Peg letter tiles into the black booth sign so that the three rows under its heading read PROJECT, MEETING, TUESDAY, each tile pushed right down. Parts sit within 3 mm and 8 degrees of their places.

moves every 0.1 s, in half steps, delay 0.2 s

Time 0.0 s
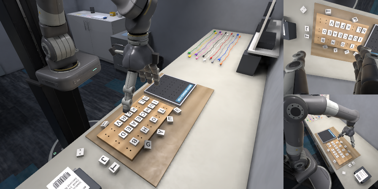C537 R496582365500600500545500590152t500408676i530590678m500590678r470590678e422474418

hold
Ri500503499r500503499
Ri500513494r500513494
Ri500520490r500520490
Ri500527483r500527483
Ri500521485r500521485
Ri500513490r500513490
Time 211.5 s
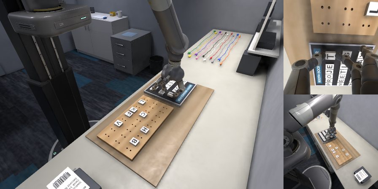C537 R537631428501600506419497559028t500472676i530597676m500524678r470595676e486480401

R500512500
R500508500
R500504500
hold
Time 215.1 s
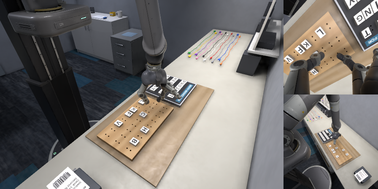C537 R510622402500600502599500517038t500468676i530624657m500529678r470624657e480459407

R468512472499570502500
R469518470500562500500
R475524477500540500500
R483526484500520500500
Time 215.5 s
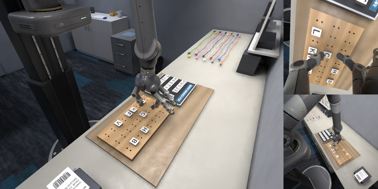C537 R503624395500600500591500459038t500468676i530624657m500529678r470624657e480460406

R492516493
R496504498
hold
hold
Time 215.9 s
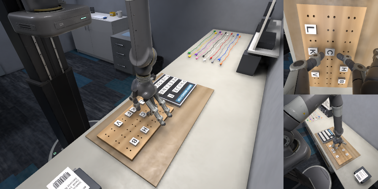C537 R499629391500600501581500441038t500468676i530624657m500529678r470624657e480464402

hold
R499506502
R499510502
R499510502
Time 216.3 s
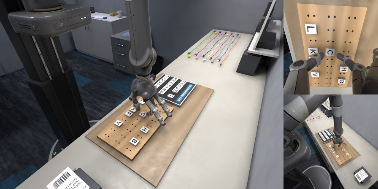C537 R499629391500600501581500441038t500468676i530624657m500529678r470624657e480464402

R501510503
R499512502
R500512500
R500510500
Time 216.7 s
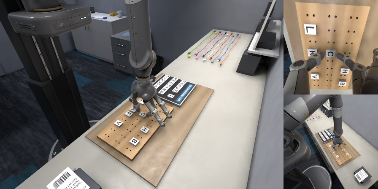C537 R499632392500600501581500441038t500468676i530624657m500529678r470624657e481466401

R500510500
hold
hold
hold
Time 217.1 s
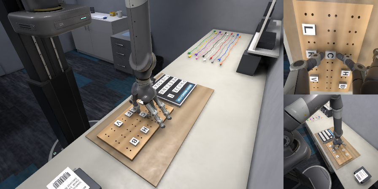C537 R499634392500600500581500441037t500468676i530624657m500529678r470624657e482468401

Rt500504500m500496500
Rt500505500m500495500
Rt500505500m500495500
Rt500502500m500499500
Rt500502499i500499501m500495498r500499501
Rt500505498i500496504m500490497r500493506
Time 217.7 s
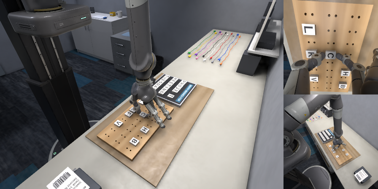C537 R499634392500600500581500441031t500472676i530624657m500526679r470624657e482468401

Rt500507498i500493506m500489497
R500490500i500492506r500492506
R501478503i500492506m500490497r500492506
R513462512t500507498i500492506r500492506
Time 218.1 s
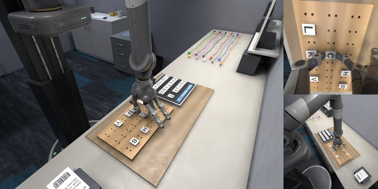C537 R499634392500600501581500441029t500472676i530619661m500524678r470618662e482468401

R528452527i500492505r500492505
R554456552497500501500i500492505r500492505
R577470577i500492505r500492505
R591482589i500492505r500492505
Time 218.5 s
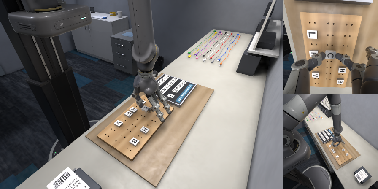C537 R503625396500600500581500441029t500472676i530609669m500524678r470608669e481461405

R595492591i500492504r500493504
R593500590i500493504
R591508589i500494503
R584516584
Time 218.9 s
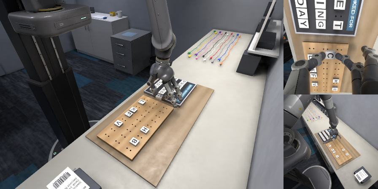C537 R523622415500600500581500441029t500472676i530599674m500524678r470599675e486461427

R574524573
R551528549
R530528527
R513518510
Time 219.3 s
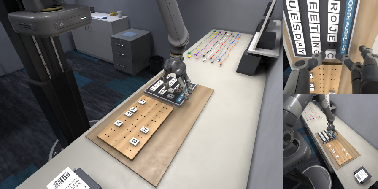C537 R541626433499600500581501441029t500472676i530595676m500524678r470598675e490471444

hold
hold
R498498499501500498500
hold
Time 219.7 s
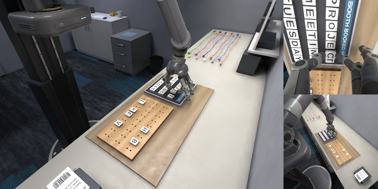C537 R543629435499600500581500441029t500472676i530595676m500524678r470598675e491477446

hold
R500502500
R498506499
R498508499
R498510499
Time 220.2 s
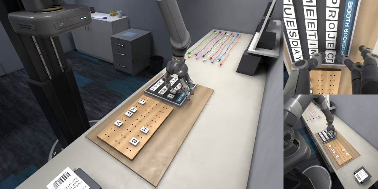C537 R543629435500600500581500441029t500472676i530595676m500524678r470598675e491477446

R498510499
R498510499
R500512500
R500512500
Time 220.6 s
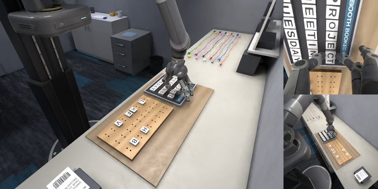C537 R543631435500600500581500441029t500472676i530595676m500524678r470598675e492478446

R500510500
R500508500
hold
R500500500
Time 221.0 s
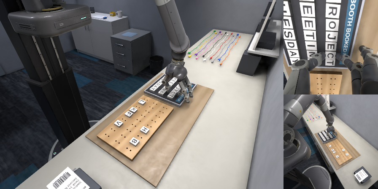C537 R543634435500600500581500441029t500472676i530595676m500524678r470598675e492480445

hold
hold
hold
hold
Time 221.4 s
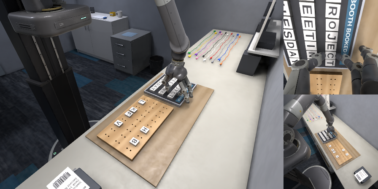C537 R543634435500600500581500441029t500472676i530595676m500524678r470598675e492481445

hold
Rt500505499m500493498r500499500
Rt500501500m500498500
Rt500499500m500501500r500501500
Rt500498500m500502500r500501500
Rt500496500m500503500
Rt500496500m500503500
hold
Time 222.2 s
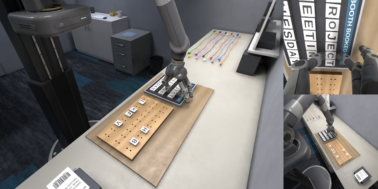C537 R543634435500600500581500441032t500471676i530595676m500526678r470599675e492481445

Rt500497500
R500498500
R500490500m500501500
R497480501
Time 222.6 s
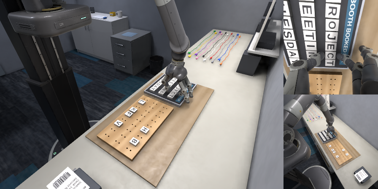C537 R543634435500600500581500441038t500468676i530595676m500529678r470599675e492481445

R499466502t500499500i500504498r500503498
R498452504t500501500i500516491m500501500r500514492
R493434512t500501500i500522487r500516490
R486420524i500518488r500514491
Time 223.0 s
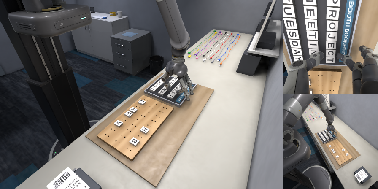C537 R543628435500600500581500441040t500466676i530597675m500530678r470600674e491477446

R480408537i500514490r500506495
R476406548i500509493r500507494
R473410551
R473418551i500502498r500506495
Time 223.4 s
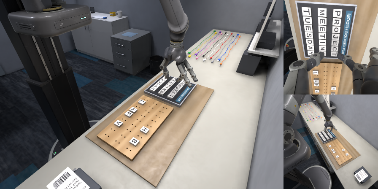C537 R539610442501600500581499441040t500467676i530621661m500530678r470614666e485461450

R478436543
R483456532i500501499
R491476518i500503497r500505496
R496488509r500505496
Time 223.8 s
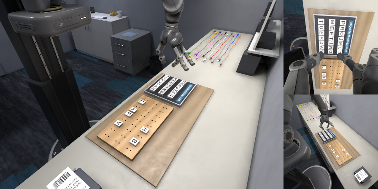C537 R534594452501600500581499441040t500467676i530622660m500530678r470615665e476446457

Rr500505496
Ri500504496r500505496
Rr500505496
Rr500505495
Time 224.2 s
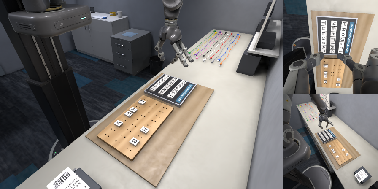C537 R533591454500600500581500442040t500467676i530622660m500530678r470619662e473444459

hold
hold
Rr500501499
hold
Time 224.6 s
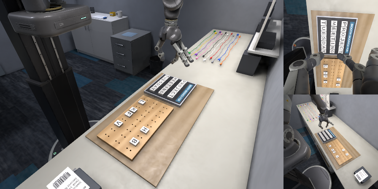C537 R533592454500600500581500442040t500467676i530622659m500530678r470624657e473444459

hold
hold
hold
hold
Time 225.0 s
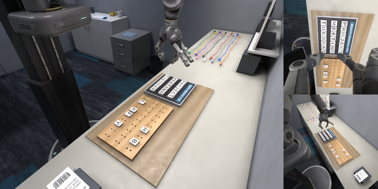C537 R533592454500600500581500442040t500467676i530622659m500530678r470625657e473444459

hold
hold
hold
hold
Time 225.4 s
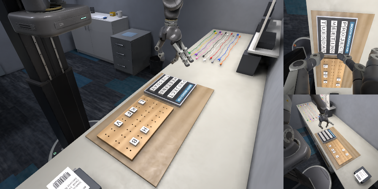C537 R533592454500600500581500442040t500467676i530622659m500530678r470625657e473444459

done
